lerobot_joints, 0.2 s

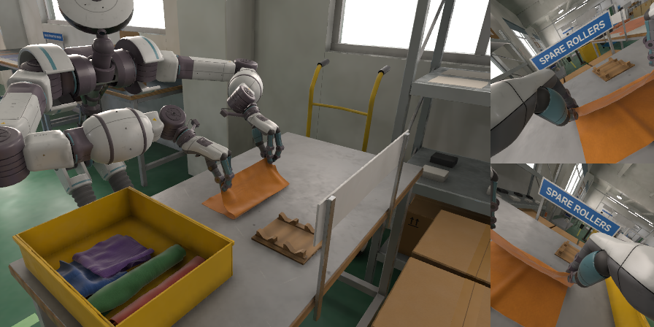R joints 107 40 -87 121 26 -76 84, 736 -11 948, 29 10 -95, 95 7 30, 0, tips 18 50 154, 29 61 154, 7 62 154. L joints 101 67 -80 125 32 -56 71, 732 233 949, 30 -11 -95, -95 6 -31, 0, tips 21 -47 154, 30 -64 155, 6 -61 153. Torso joints 407. Base. Camera 1384 -729 1465, -56 71 -42, 78 62 1
{"right_j1.pos": 107.3, "right_j2.pos": 40.4, "right_j3.pos": -87.3, "right_j4.pos": 121.4, "right_j5.pos": 26.0, "right_j6.pos": -75.5, "right_j7.pos": 84.5, "right_grip.pos": 0, "right_thumb_x.pos": 18.2, "right_thumb_y.pos": 50.3, "right_thumb_z.pos": 153.6, "right_index_x.pos": 29.0, "right_index_y.pos": 61.4, "right_index_z.pos": 154.4, "right_middle_x.pos": 6.6, "right_middle_y.pos": 62.3, "right_middle_z.pos": 153.8, "left_j1.pos": 101.1, "left_j2.pos": 66.7, "left_j3.pos": -80.2, "left_j4.pos": 124.6, "left_j5.pos": 31.7, "left_j6.pos": -56.3, "left_j7.pos": 71.2, "left_grip.pos": 0, "left_thumb_x.pos": 20.7, "left_thumb_y.pos": -47.0, "left_thumb_z.pos": 153.8, "left_index_x.pos": 29.8, "left_index_y.pos": -64.2, "left_index_z.pos": 155.3, "left_middle_x.pos": 6.1, "left_middle_y.pos": -61.3, "left_middle_z.pos": 153.4, "t1.pos": 406.6, "forward.pos": 0.0, "left.pos": 0.0, "turn_left.pos": 0.0}

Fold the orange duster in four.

{"right_j1.pos": 105.3, "right_j2.pos": 41.2, "right_j3.pos": -89.1, "right_j4.pos": 124.6, "right_j5.pos": 18.3, "right_j6.pos": -76.4, "right_j7.pos": 87.9, "right_grip.pos": 0, "right_thumb_x.pos": 24.7, "right_thumb_y.pos": 81.9, "right_thumb_z.pos": 140.3, "right_index_x.pos": 28.2, "right_index_y.pos": 41.2, "right_index_z.pos": 145.4, "right_middle_x.pos": 6.9, "right_middle_y.pos": 55.0, "right_middle_z.pos": 149.8, "left_j1.pos": 97.7, "left_j2.pos": 68.5, "left_j3.pos": -80.4, "left_j4.pos": 127.5, "left_j5.pos": 23.3, "left_j6.pos": -54.8, "left_j7.pos": 75.9, "left_grip.pos": 0, "left_thumb_x.pos": 24.7, "left_thumb_y.pos": -78.4, "left_thumb_z.pos": 140.9, "left_index_x.pos": 28.5, "left_index_y.pos": -41.0, "left_index_z.pos": 145.6, "left_middle_x.pos": 6.8, "left_middle_y.pos": -54.5, "left_middle_z.pos": 149.8, "t1.pos": 403.8, "forward.pos": 0.0, "left.pos": 0.2, "turn_left.pos": 0.0}
